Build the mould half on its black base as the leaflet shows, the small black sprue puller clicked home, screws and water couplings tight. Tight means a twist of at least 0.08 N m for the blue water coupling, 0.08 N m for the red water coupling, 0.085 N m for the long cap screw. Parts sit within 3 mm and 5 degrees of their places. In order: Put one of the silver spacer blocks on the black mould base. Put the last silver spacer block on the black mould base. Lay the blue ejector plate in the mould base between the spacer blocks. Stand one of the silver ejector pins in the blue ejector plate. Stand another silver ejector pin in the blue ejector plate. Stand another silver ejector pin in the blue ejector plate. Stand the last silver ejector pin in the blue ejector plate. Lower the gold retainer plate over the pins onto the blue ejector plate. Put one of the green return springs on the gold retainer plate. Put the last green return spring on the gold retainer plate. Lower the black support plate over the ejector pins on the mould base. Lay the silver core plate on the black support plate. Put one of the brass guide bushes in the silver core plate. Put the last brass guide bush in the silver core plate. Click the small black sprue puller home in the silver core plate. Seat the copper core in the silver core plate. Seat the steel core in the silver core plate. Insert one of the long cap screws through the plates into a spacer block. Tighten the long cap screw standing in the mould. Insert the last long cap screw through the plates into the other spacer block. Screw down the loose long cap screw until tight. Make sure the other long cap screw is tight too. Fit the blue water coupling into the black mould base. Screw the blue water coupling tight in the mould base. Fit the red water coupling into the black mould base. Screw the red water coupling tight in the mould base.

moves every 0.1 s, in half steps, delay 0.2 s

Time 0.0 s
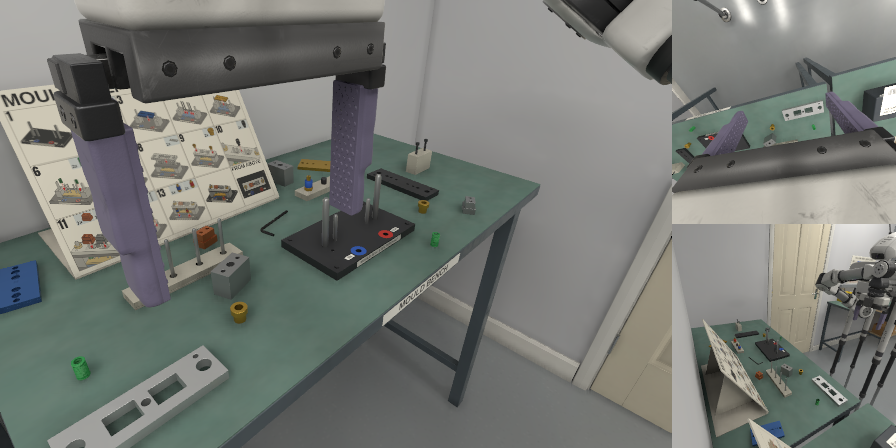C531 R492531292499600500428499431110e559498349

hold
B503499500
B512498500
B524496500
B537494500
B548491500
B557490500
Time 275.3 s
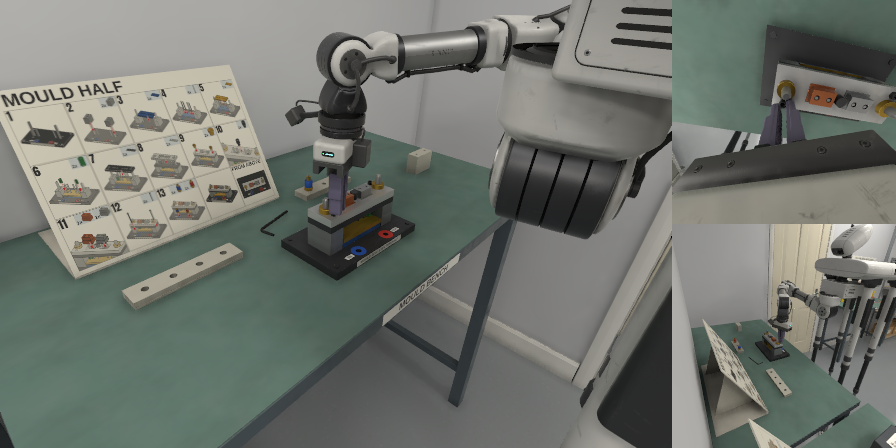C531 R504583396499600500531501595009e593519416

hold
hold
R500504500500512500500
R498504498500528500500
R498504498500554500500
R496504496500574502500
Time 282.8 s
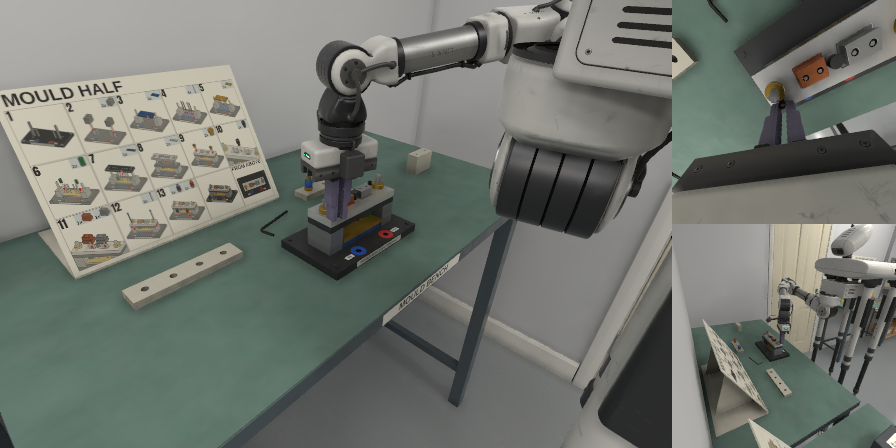C531 R503585394498600501591501542008e591512415

hold
hold
R500500498500498500510
R500500498500496500505
R500498498500486500500
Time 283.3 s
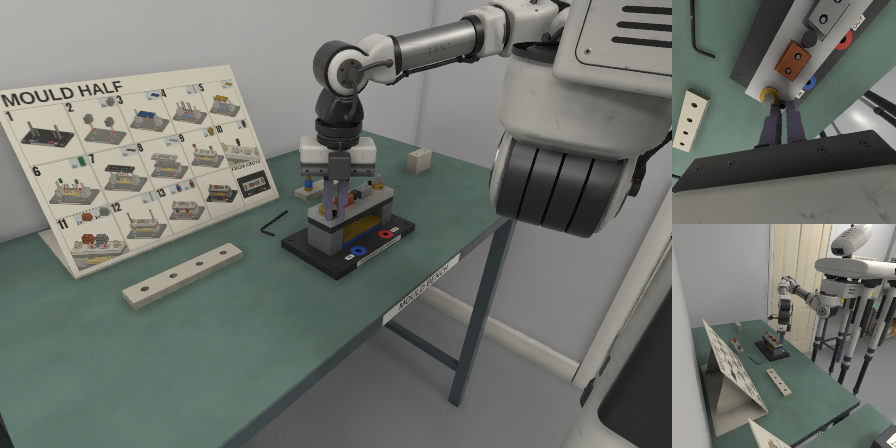C531 R502585394499600501600501508008e590510415

R502498498498468500500
R504498500498430500500
R508500505500394500500
R507500507502376500500
R507500507500374500500
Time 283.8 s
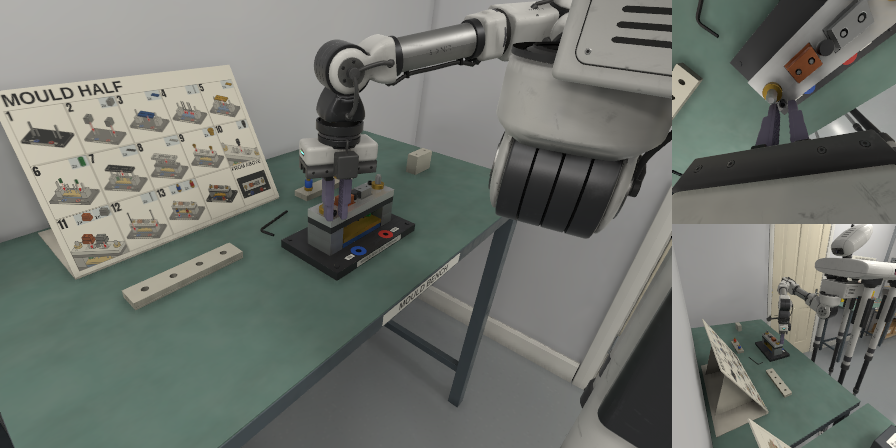C531 R503584394499600500586501551013e592514415

R503500506500374500500
R503500508500384500500
R501500506500424500500
hold
R500500500500494500500
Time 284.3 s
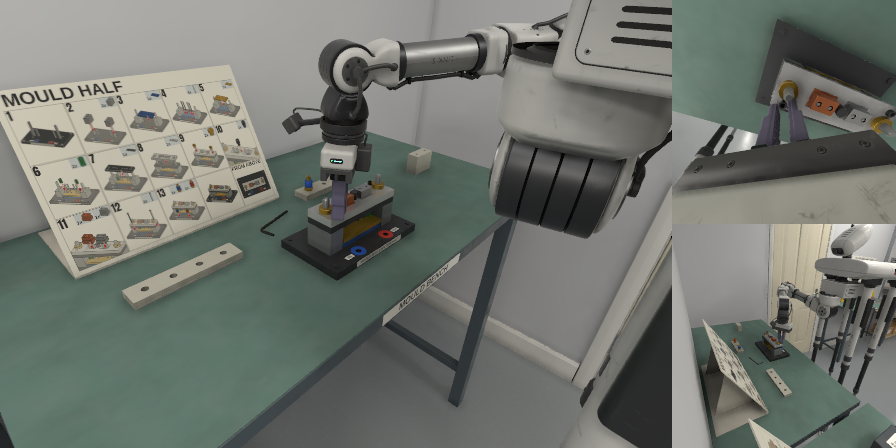C531 R504584396499600500509500600013e593521416

hold
hold
R500500500500502500486
R500500500500504500500
R498500500500514500500
R498500498500530500500
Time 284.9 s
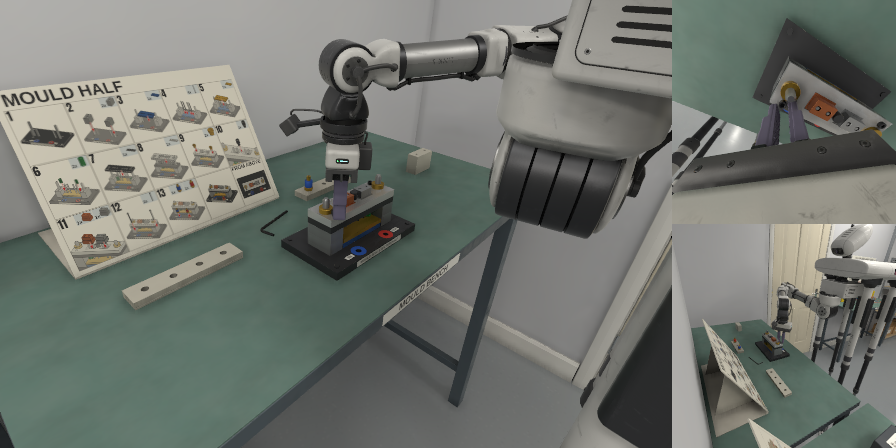C531 R504584396499600500503500600013e594522416

R498500496500568500500e498488498
R497500494500602500500
R495500491500622500500
R493500493500626500500
R490500495500626500500e486466497
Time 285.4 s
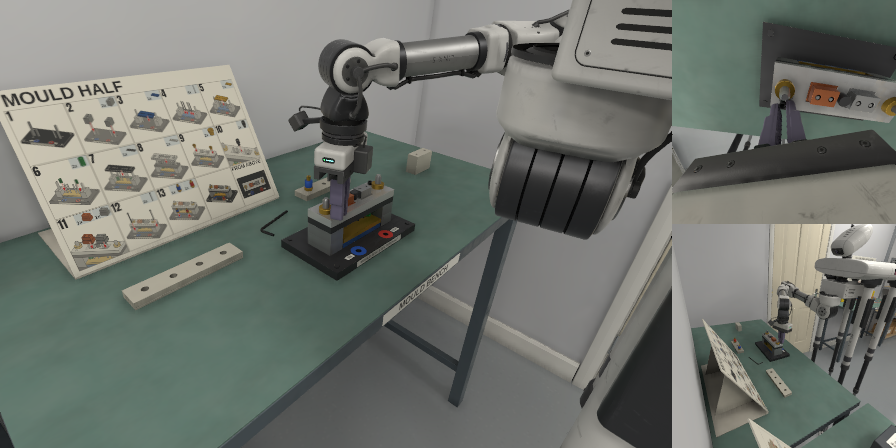C531 R504584395499600500555501583009e593517416

R490500497500618500500
R494500497500576500500
R496500500500530500500
hold
hold
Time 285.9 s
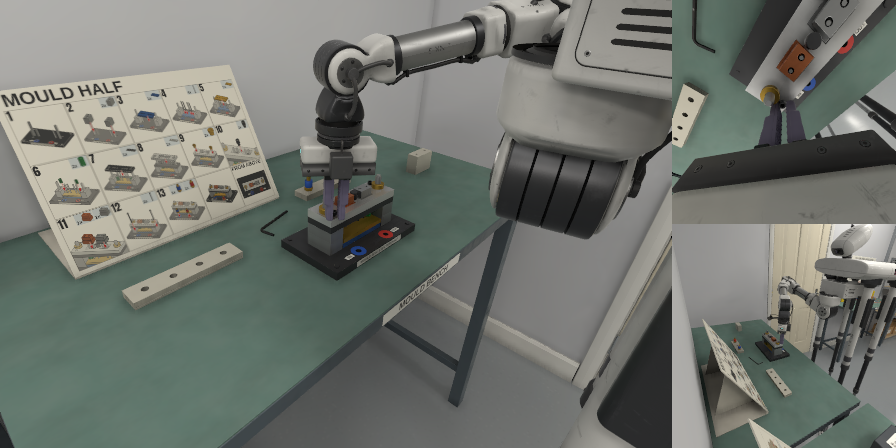C531 R502584394499600501599501511009e590510415

R498500500500500500510
R500500500500498500505
R500500500500486500500
R502500500500466500500
R504500500500430500500
R508500503500396500500
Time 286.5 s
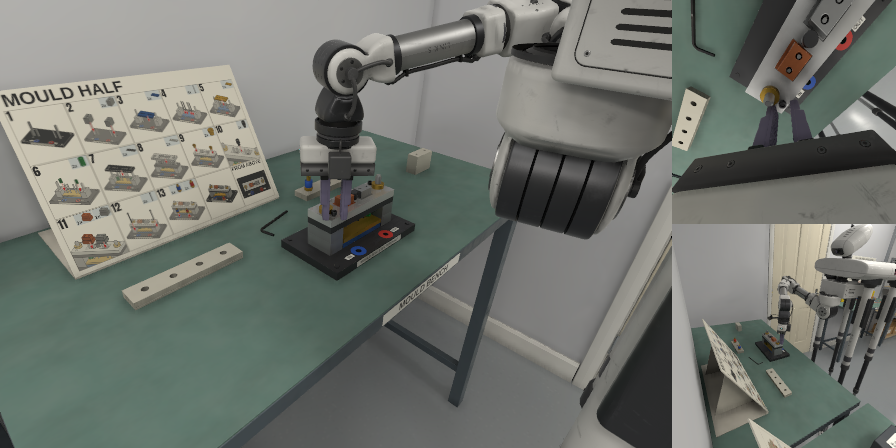C531 R502584394499600501599501514019e590511415

R508500505500380500500
R507500507500376500500
R505500509500374500500
R503500508500382500500
R501500506500424500500
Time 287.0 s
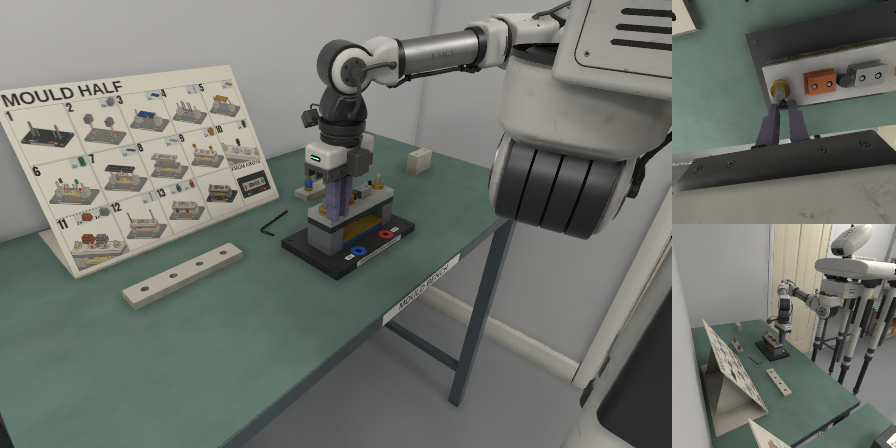C531 R504584395498600500556501583014e593517416

R500500502500468500500
hold
hold
R500500500500502500486
R500500500500504500500
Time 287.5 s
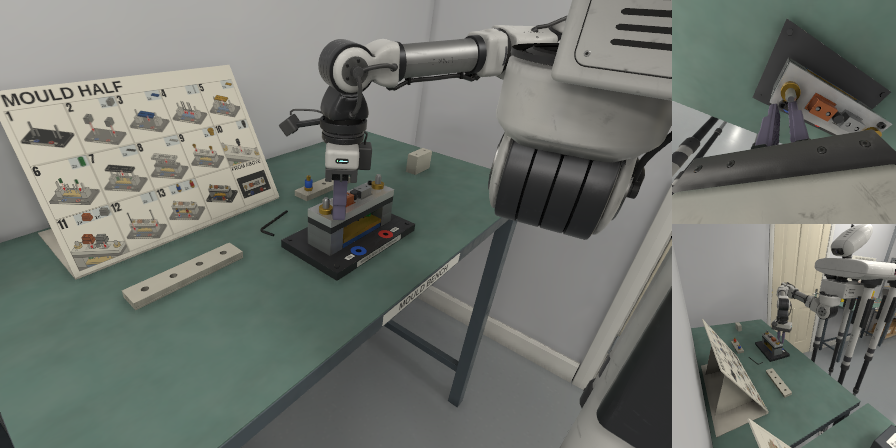C531 R504584396499600500503500600014e593522416

R500500500500514500500
R500500498500532500500e500500500
R499500494500568500500
R497500492500602500500
R495500491500620500500
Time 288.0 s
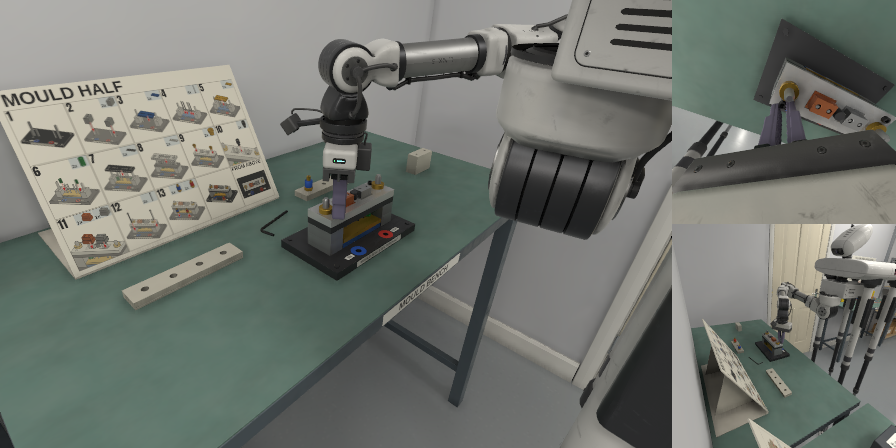C531 R504584396499600500514500599008e593521416

R495500493500624500500
R492500495500626500500
R492500495500618500500e486470497
R494500497500576500500
R498500498500530500500
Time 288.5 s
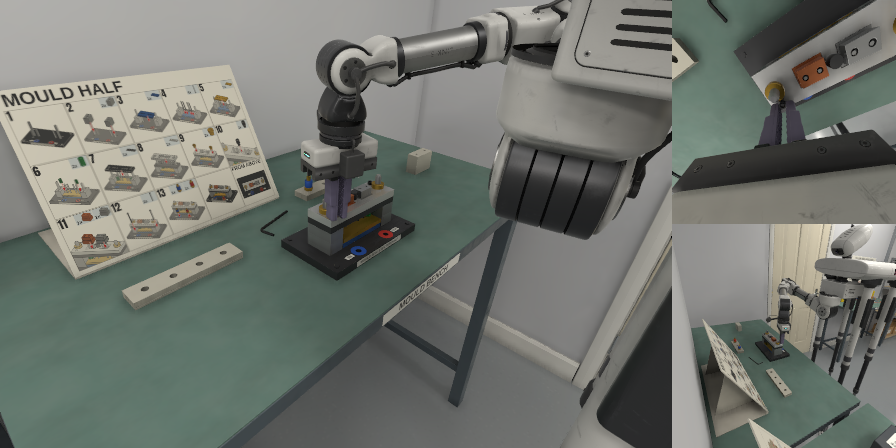C531 R503584394499600501591501541008e591513415

R498500498500506500500
hold
hold
R500500498500500500510
R500500498500498500506
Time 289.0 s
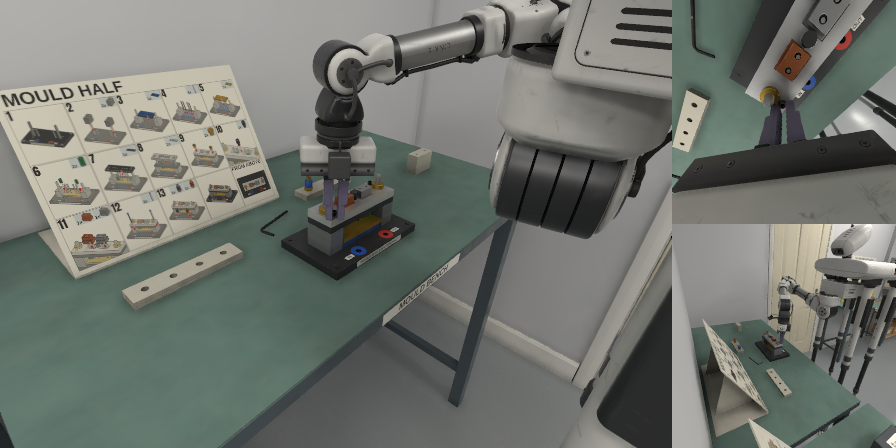C531 R502584394499600501600501508008e590510415

R500500498500486500500
R502500500500466500500
R506500503500430500500
R508500505500396500500
R508500505500378500500
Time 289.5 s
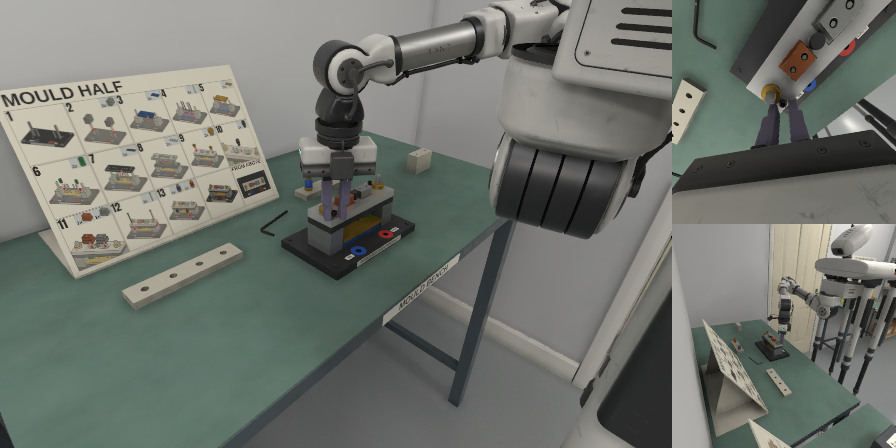C531 R503584394499600501595501532014e591512415

R505500507500374500500
R503500508500374500500
R503500508500382500500
R501500506500424500500
R500500502500470500500
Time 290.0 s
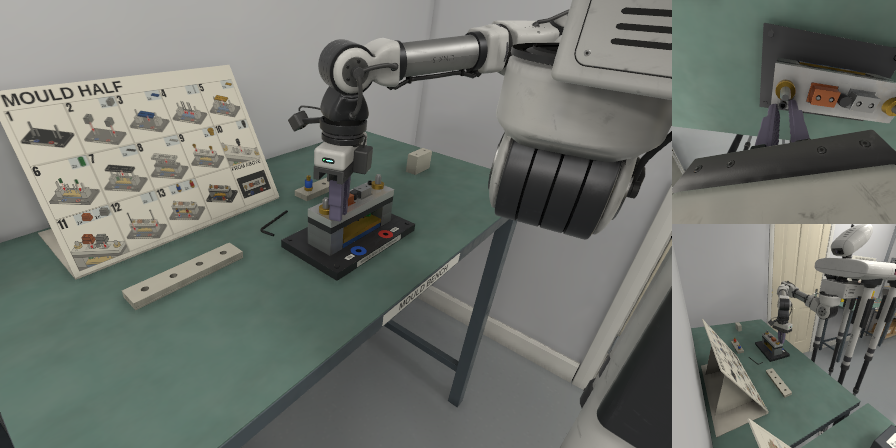C531 R504584396498600500526500597014e593519416

R500500500
hold
R500500500500500500486
hold
R500500500500504500500
R500500500500514500500
R500500498500530500500
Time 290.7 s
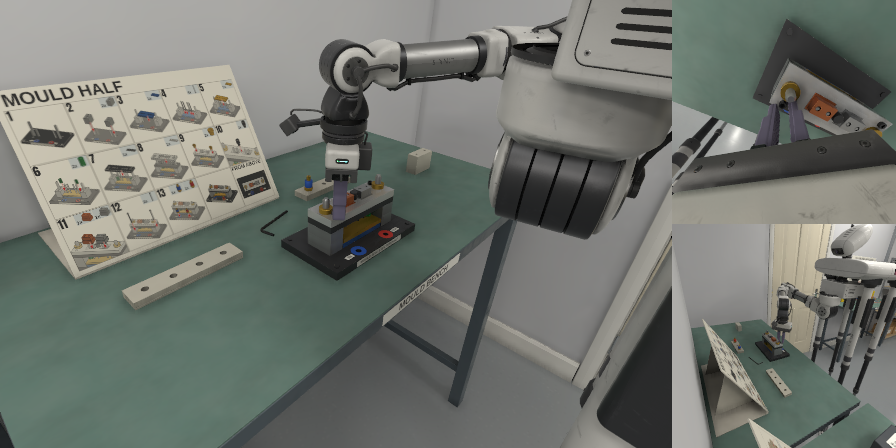C531 R504584396498600500503500600014e594522416

R499500494500566500500e496490500
R499500492500602500500
R497500492500622500500
R495500493500626500500
R493500493500626500500
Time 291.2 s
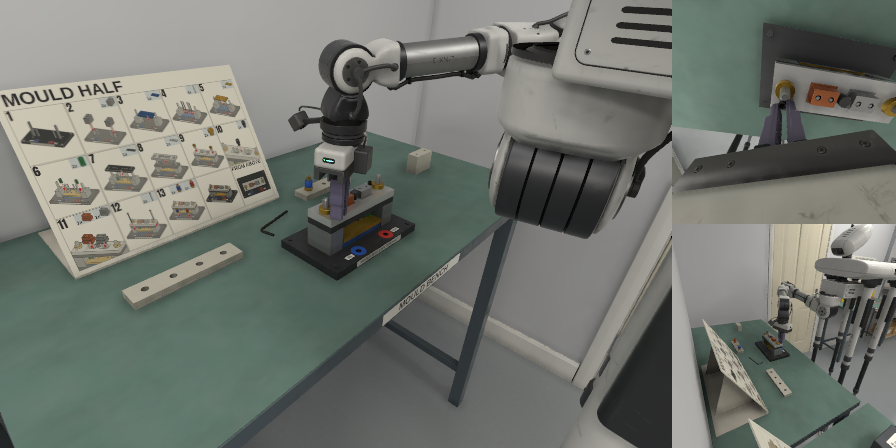C531 R504584395498600501555501583009e593517416

R492500495498618500500
R494500497498576500500
R498500498500530500500
R500500498500506500500
hold
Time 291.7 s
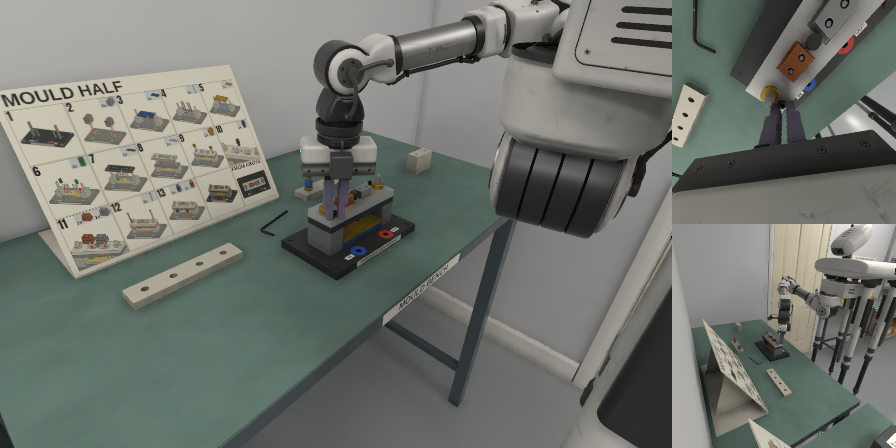C531 R502584394499600501600501509009e590510415

hold
R500500498500500500510
R500500498500498500505
R500500498500486500500
R502500498498466500500
R504500502500430500500
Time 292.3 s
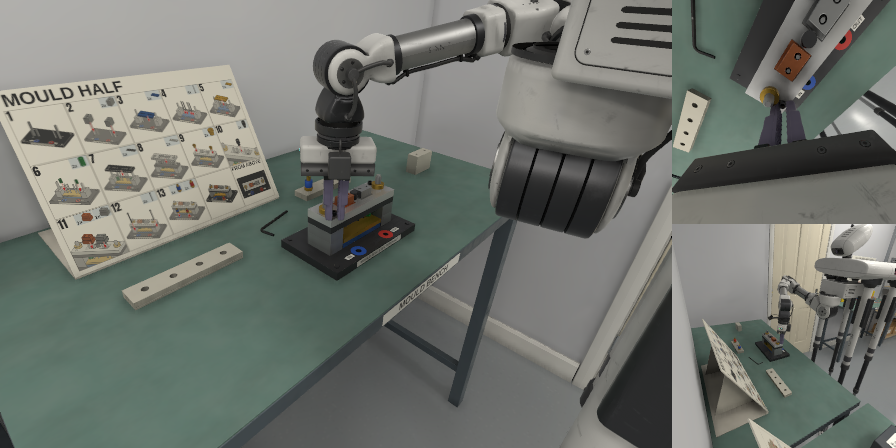C531 R502584394498600501599501511014e590510415

R508500505500396500500e514540505
R507500507500378500500
R507500507500374500500
R505500509500374500500
R503500506500382500500
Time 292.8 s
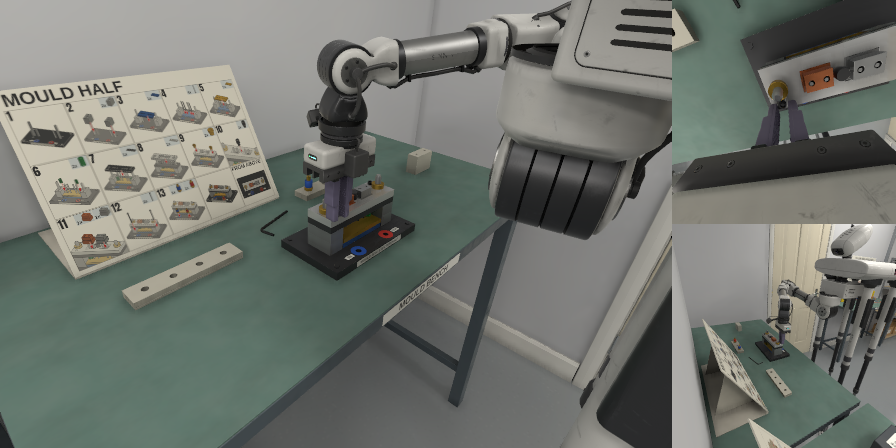C531 R504584395498600500565501576014e592517416

R501500506502424500500
R500500502502468500500
hold
hold
R500500500498502500486
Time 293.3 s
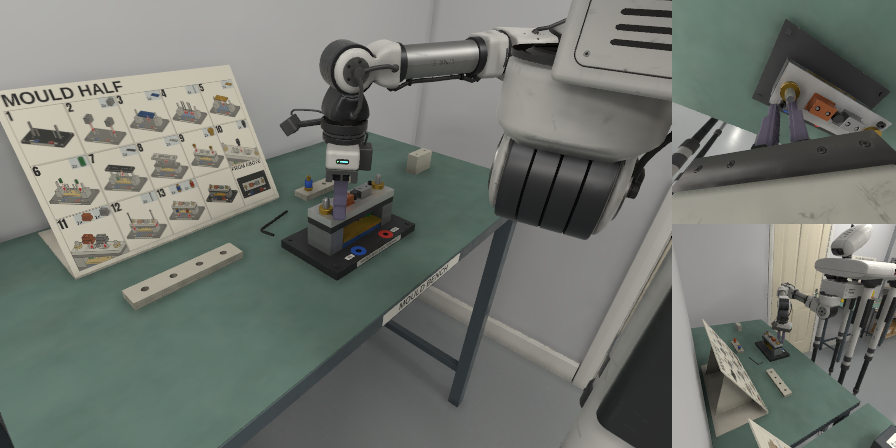C531 R504584396498600501503499600014e594522416

R500500500498504500500
R500500500500514500500
R500500498500532500500
R498500496500568500500
R497500492500602500500
R495500491500622500500e490470497
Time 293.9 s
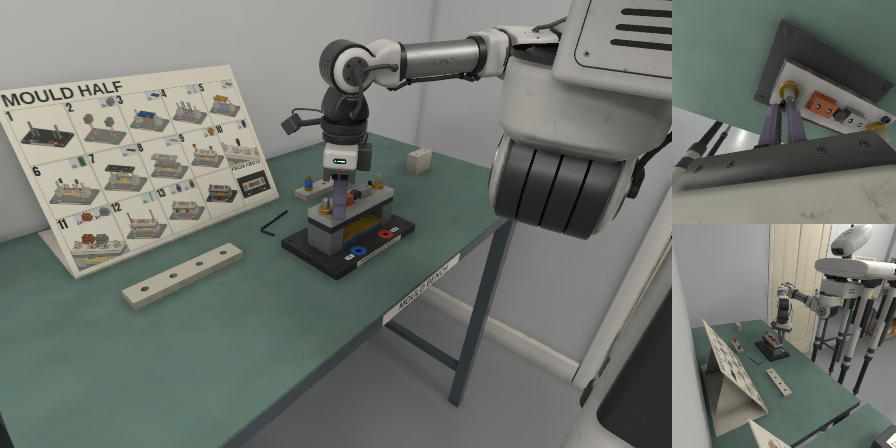C531 R504584396498600500514500599009e594522416

R493500493500626500500e488472499
R492500495500626500500e486466497
R492500497500618500500
R494500497500576500500
R498500500500530500500
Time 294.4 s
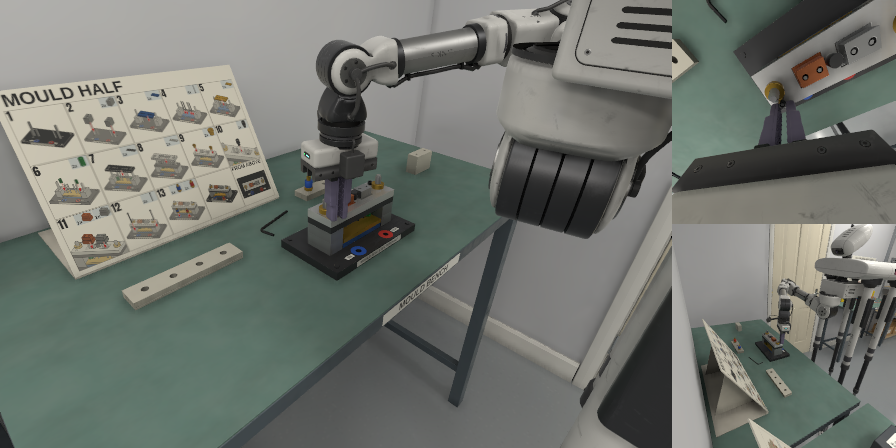C531 R503584394498600501595501531008e591512415

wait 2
R500500500500500500510
R500500500500498500505
R500500500500488500500
R502500500500468500500
R504500500500432500500
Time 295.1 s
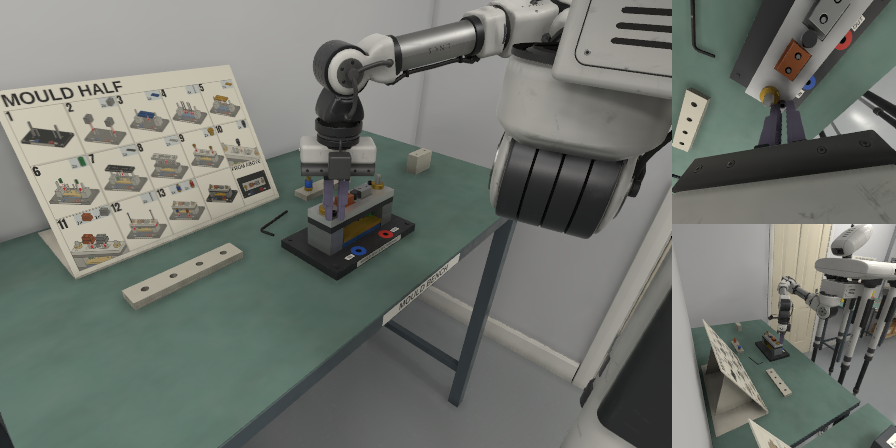C531 R502584394499600501600501510009e590511415

R508500503500398500500
R508500505500378500500
R507500507500374500500
R505500509500374500500
R503500508500382500500e506536505
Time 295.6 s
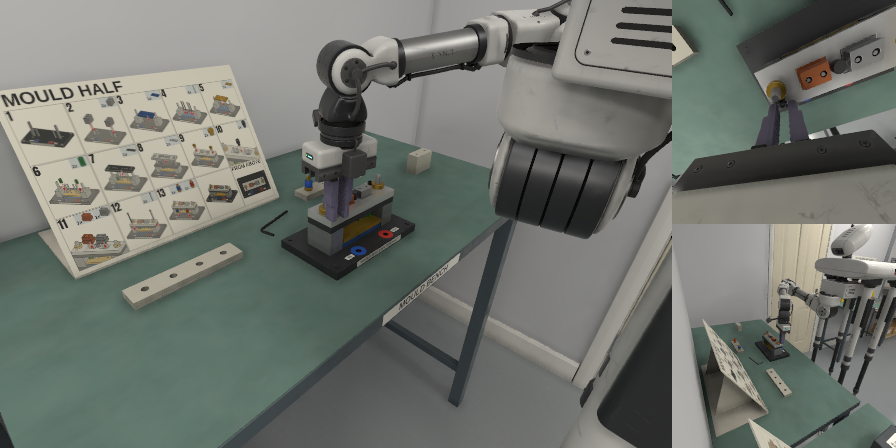C531 R504584395498600501565501576013e593518416

R501500506500424500500e500526504
R500500502500468500500
hold
hold
R500500500500502500486
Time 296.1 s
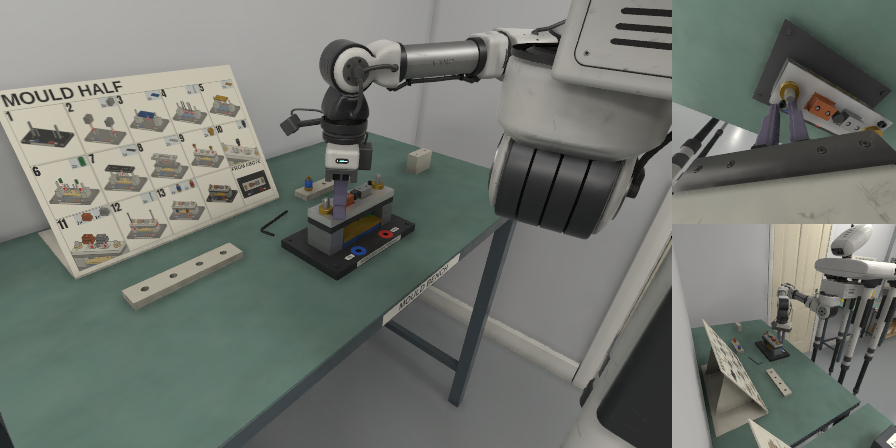C531 R504584396498600500503500600013e594523416

R500500500500504500500
R500500498500514500500
R500500498500532500500
R498500496500568500500
R497500492500602500500
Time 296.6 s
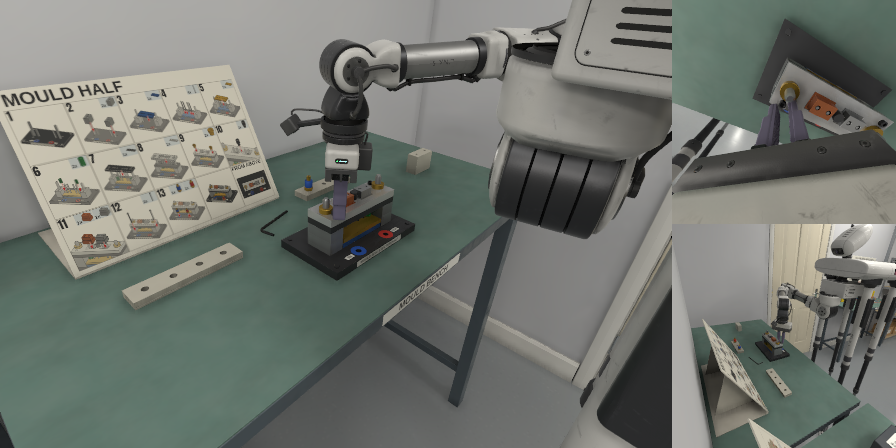C531 R504584396498600500507500600012e594522416

R495500491500620500500
R493500493500626500500
R492500495500626500500e486468497
R492500497500618500500
R494500497500576500500
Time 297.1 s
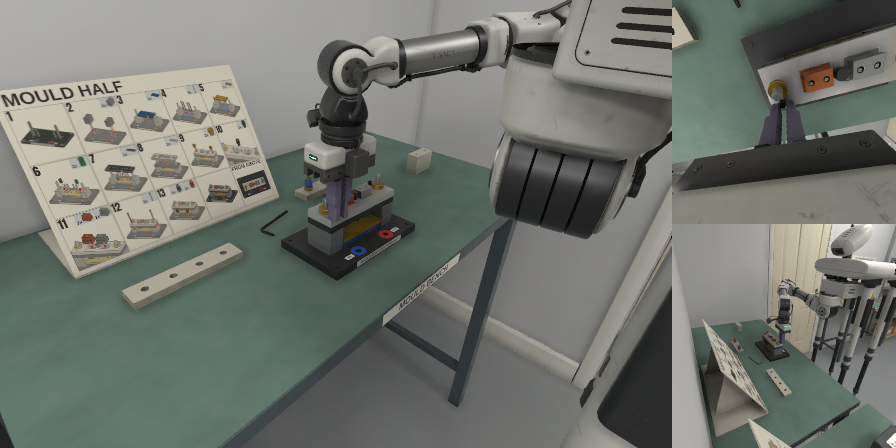C531 R503584394498600501586501551008e591513415

R498500500500532500500
hold
R500500500
R500500500498500500510
R500500500498500500506
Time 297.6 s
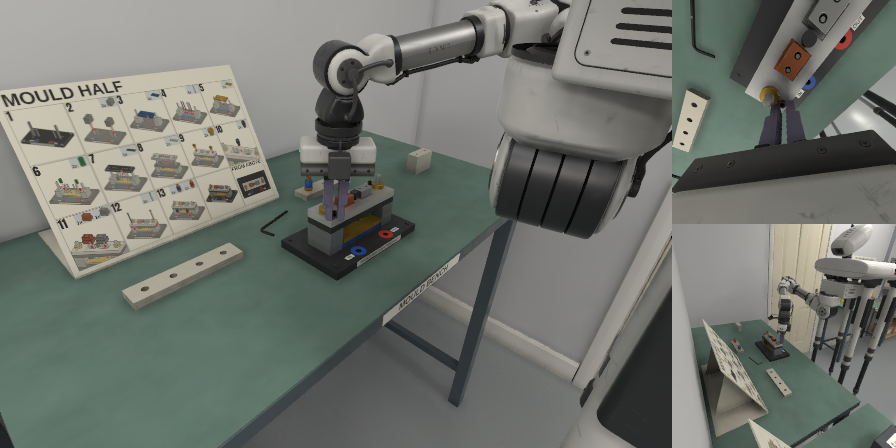C531 R502584394499600501600501508008e590510415

R500500500500498500500
R500500500500486500500
R502500500500468500500
R506500503500430500500
R508500503500396500500
